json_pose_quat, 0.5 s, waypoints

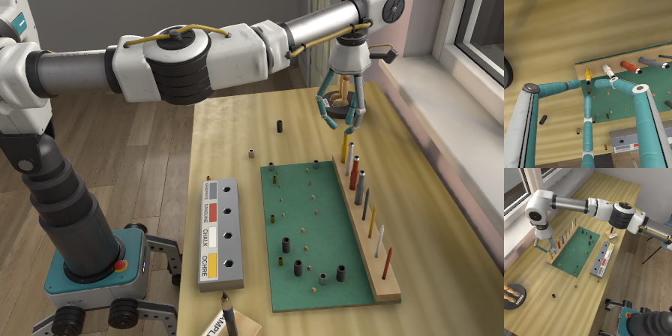R 761 -118 881, 0 0 -100, -73 -68 0, 28, tips 0 -21 200, 17 10 199, -18 10 199. Base. Camera 499 -843 1411, 4 76 -65, 99 -12 -8
{"arm": {"position": [0.761, -0.118, 0.881], "rotation": [0.001, 0.917, -0.400, 0.000], "gripper": 0.028, "thumb": [0.000, -0.021, 0.200], "index": [0.017, 0.010, 0.199], "middle": [-0.018, 0.010, 0.199]}, "base": [0.000, 0.000, 0.000]}

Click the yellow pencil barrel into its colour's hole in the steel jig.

{"arm": {"position": [0.750, -0.109, 0.881], "rotation": [0.001, 0.703, -0.711, -0.001], "thumb": [0.000, -0.020, 0.200], "index": [0.018, 0.010, 0.199]}}
